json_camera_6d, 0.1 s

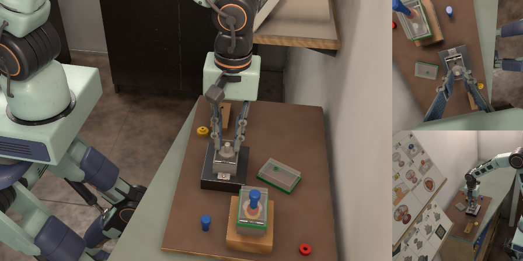R 63 17 846, 0 74 67, -99 -10 12, 24. Camera 669, 0 -75 -66
{"arm": {"position": [0.063, 0.017, 0.846], "rotation": [-0.153, 0.661, -0.735, -0.988, -0.099, 0.116], "gripper": 0.024}}

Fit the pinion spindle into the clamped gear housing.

{"arm": {"position": [0.063, 0.005, 0.838], "rotation": [-0.153, 0.661, -0.735, -0.988, -0.099, 0.117], "gripper": 0.024}}
